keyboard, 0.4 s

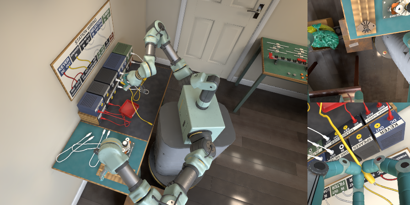R -126 878 716, -57 81 18, -82 -52 -26, 2, tips 0 -5 133, 11 7 133, -8 4 132. L -119 880 220, 0 100 0, -6 0 100, 142, tips 0 82 147, 71 -41 147, -71 -41 147. Base. Camera 1190, 4 83 56, 100 -5 0

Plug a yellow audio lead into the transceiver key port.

R> a8 f106 w37 k4 l11 x2
